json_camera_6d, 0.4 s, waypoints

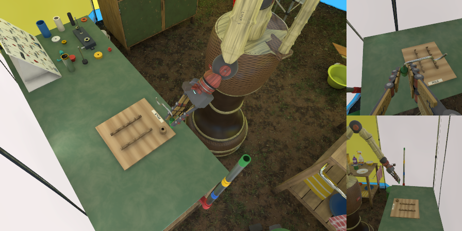R 2 15 852, -59 62 51, -42 -78 45, 19. Base. Camera 1000, 2 -51 -86
{"arm": {"position": [0.002, 0.015, 0.852], "rotation": [-0.684, -0.052, -0.728, -0.424, -0.784, 0.454], "gripper": 0.019}, "base": [0.000, 0.000, 0.000]}

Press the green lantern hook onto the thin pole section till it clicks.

{"arm": {"position": [0.046, 0.016, 0.707], "rotation": [-0.687, -0.055, -0.724, -0.416, -0.787, 0.455], "gripper": 0.000}, "base": [0.000, 0.000, 0.000]}
